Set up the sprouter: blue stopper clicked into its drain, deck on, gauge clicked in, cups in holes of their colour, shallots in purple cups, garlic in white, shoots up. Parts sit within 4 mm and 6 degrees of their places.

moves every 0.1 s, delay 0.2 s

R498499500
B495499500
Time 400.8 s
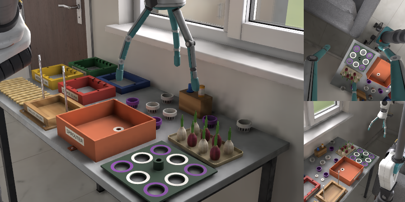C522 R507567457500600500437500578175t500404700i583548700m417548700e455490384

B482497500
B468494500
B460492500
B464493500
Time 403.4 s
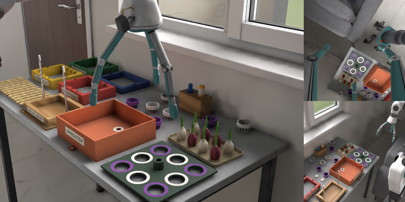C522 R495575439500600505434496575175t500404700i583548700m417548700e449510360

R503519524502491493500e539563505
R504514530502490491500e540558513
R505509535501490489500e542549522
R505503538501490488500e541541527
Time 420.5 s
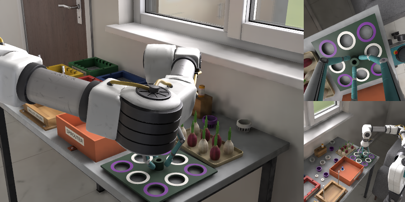C522 R506641488500600500402500521033t500478700i520512699m480512699e498566400

Rt500500499m500499500
Rt500505498i495497498m505496498
Rt500512496i487492495m514491495
R499492500t500515496i484490494m518490494
R499480500m517490494
R497464502t500514495i483490493m517489493
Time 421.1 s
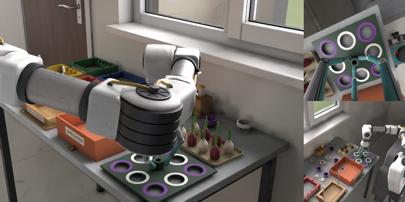C522 R505641488500600500402500521025t500482699i517510699m483510699e498566400

R494450506t500516495i480488493m520487492
R489442514t500518494i478487491m522486490
R481443524i477486491m524485490
R472450534
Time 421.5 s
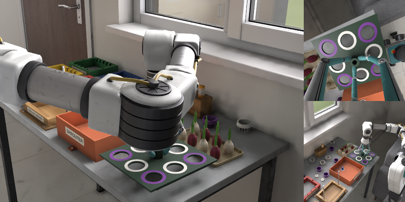C522 R505630489500600500402500521024t500483699i516510699m484510699e498564400

R465460542m524486490e514491547
R460470548e513493554
R458480551e511493558
R457489553e509489557
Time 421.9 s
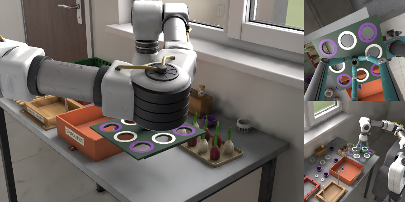C522 R496615500500600500402500521023t500483699i516510699m484510699e502561412

R456496553e505490559
R456502553e501494560
R456507553e498501560
R458513551e495507557
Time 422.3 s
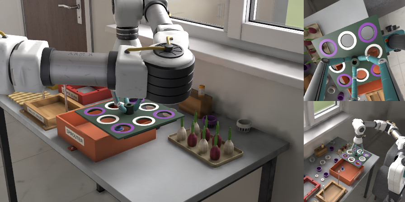C522 R485612516500600499402500521023t500483699i516510699m484510699e506557432

R461518547e492510553
R466519541e491511544
R473518531
R481513521
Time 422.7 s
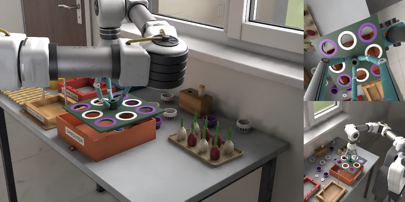C522 R470617535500600499402501521023t500483699i516510699m484510699e505558453

R489507511501500501500
hold
R498499501
hold
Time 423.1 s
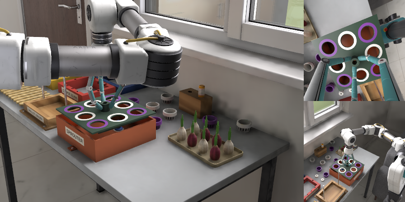C522 R464621542500600500402500521023t500483699i516510699m484510699e502561463

R499498500
R499499500
R499503499500498500500
R500508499500497499500
R500511499500497499500i478485490
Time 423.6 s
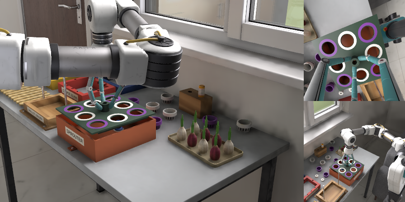C522 R464621542499600500402499521023t500483699i516510699m484510699e502561463

R499511499t500513496i483489493m518489493
R499507500500499500500t500504499i494496498m506496498
R499504500t500499500i500501500m499500500
Rt500499500i501501500m499501500
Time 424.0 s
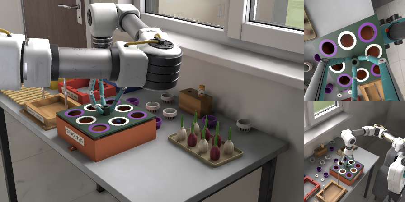C522 R464624541500600500402500519023t500483699i516510699m484510699e502563462

Rt500499500i501501500m499501500
Rt500498500i502501500m499501500
Rt500494500i505502500m496502500
Rt500491500i507504500m493504500
Rt500492500i505503500m494503500
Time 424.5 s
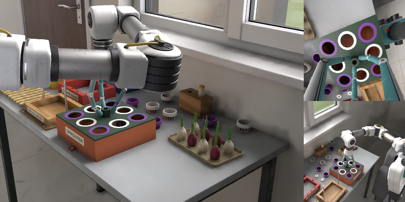C522 R464626541500600500402500518029t500481699i518511699m482511700e502563462

hold
R498496500i501500500
R499486500
R501474502501500499500t500503500i498498500m503498500
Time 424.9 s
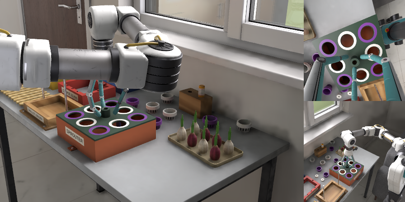C522 R464626541500600500402500518045t500471699i525515699m475515700e502563462

R510465506502501498500i496498499m504497499
R521463512504502496500t500509498i488493497m512493497
R536467518505503495500t500501500i499499500m502499500
R546473524506503494500t500507498i492495498m509495498
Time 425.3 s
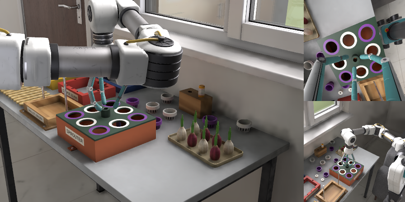C522 R465621542500600501402500518043t500472699i524514699m476514700e502560462

R553480527507503493500t500497502i505503502m495503502
R556486529508503491500t500498501
R557491530509504490500
R557495530510504490500t500499500
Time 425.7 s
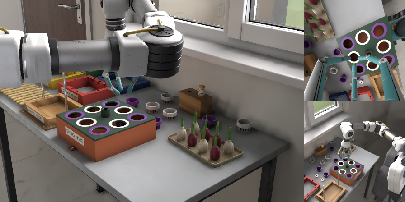C522 R480611549507600507402505522026t500479698i516509698m485509698e503554462

R557498531510504490500
R557501531510504490500
R557503531510504490500
R557506531509504490500
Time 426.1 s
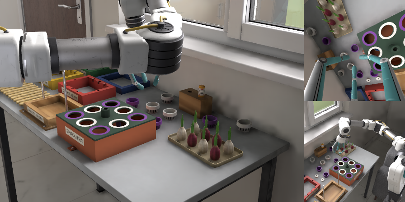C522 R497609558516598515404512526037t500475699i522513699m479512700e503553462

R557508531509504490500
R555510531509504491500
R552512530508503492500
R547514528507503493500e494507516
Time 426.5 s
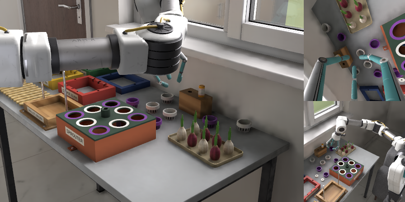C522 R520610570528593525407519533037t500475699i522513700m479513700e502554464

R539514523505502494500
R528512517504501496500
R516507510
hold
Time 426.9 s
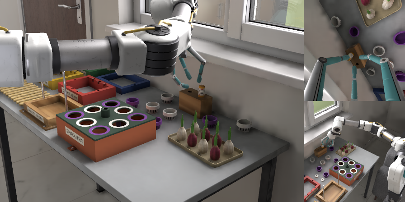C522 R536614579535589530410523537037t500475699i522513700m479513700e500556469

hold
hold
hold
R499500500
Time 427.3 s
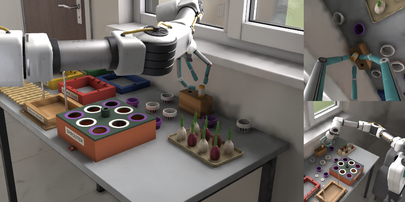C522 R542617583537587532411524538037t500475699i522513700m479513700e500557471

R502507503500501499500
R506514506
R507518508
R507517507t500503500i498499500m503498500
R504512505t500505500i496497500m505497500
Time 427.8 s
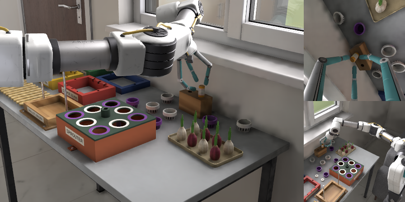C522 R543619584538587532411525539037t500475699i522513700m479513700e499558472

R502507503t500505500
Rt500505500i496498500m505497500
Rt500505500i496498500m505497500
Rt500505500i496498500m505497500
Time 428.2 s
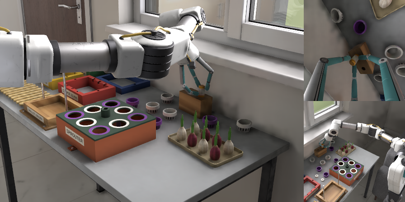C522 R545624586538587532411525539028t500480699i519510699m483510700e498560475

Rt500500499i496498500m501499500
Rt500499500i499500500
Rt500505498i495497498m507496497
Rt500511497i491495496m513493495
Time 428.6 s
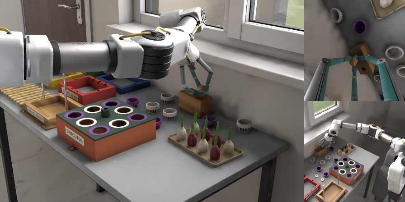C522 R545624586538587532411525539022t500483700i515509700m485509700e498561475

Rt500509498i492495497m511494496
R499495500
R498490500501500499500
R498483499m510493497
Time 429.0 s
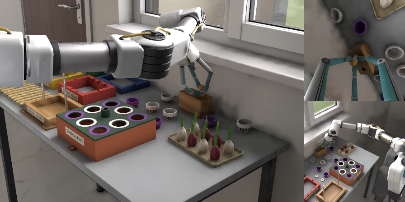C522 R545624586538587532411525539019t500484699i514508699m486509700e498561475

R497478498502500498500
R496476498502500497500
R495477497502500497500
R495479497502500497500
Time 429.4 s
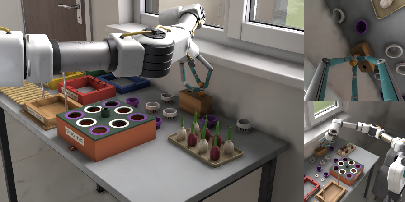C522 R545620585539586533412525539019t500484699i514508699m487509700e499559473

R495480497503500497500
R495482497503500496500
R493484496504500495500
R492487495505500494500
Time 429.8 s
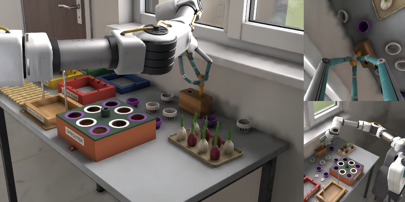C522 R544613585542584535412527540019t500484699i514508699m487508700e500556470

R490489492507500492500m509492496
R490489493506500492500
R492489494504500495500
R488487494501498498500
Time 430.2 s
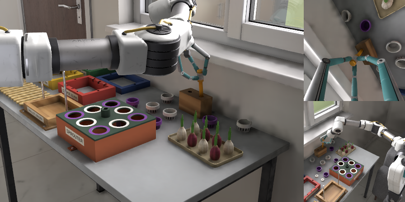C522 R543609583547579540414531541019t500484699i514508699m486508700e502555465

R481486489500495500500
R468483482498490500500
R458479475497484501500
R451477471496480501500e507491462
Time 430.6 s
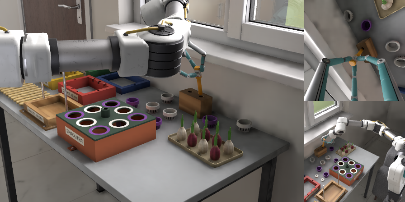C522 R539605581550575543415533541019t500484699i514508699m486508700e503554460

R449477469496477501500
R450479470496476501500t500509497i491494497m511492495
R451481471495476502500t500510497i490494496m512491495
R454482473495476502500i489493496
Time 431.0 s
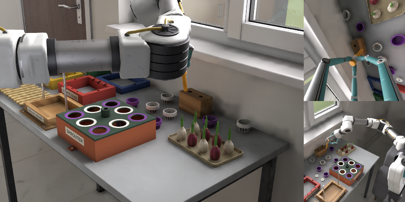C522 R527599574542577549409534525019t500484699i514508699m486508700e505552449

R454483474495476502500m512490495
R455485474496475501500
R455487474496475501500
R454490474496475501500t500508497i492495497m511492496e500501477
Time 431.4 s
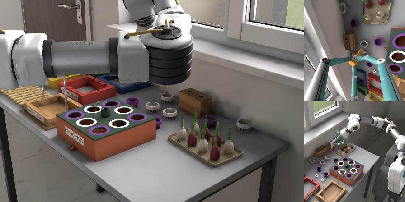C522 R508593564525580555406533495018t500484699i514508699m487508700e506550439

R453493474495476502500t500509497m511491496e500500480
R451496473495476502500i491494497
R449501472495476502500
R449508471495476501500
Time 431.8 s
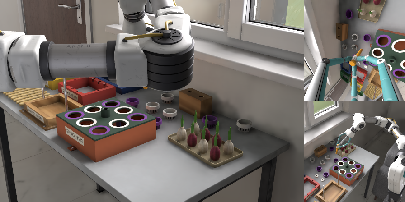C522 R492590556508583556411531467019t500484699i514508699m486508700e506550432

R449515472496478501500
R455519476497481501500t500508498i493495498m510492496
R463520481497485501500t500507498i494496498m509493496
R475516487498490501500
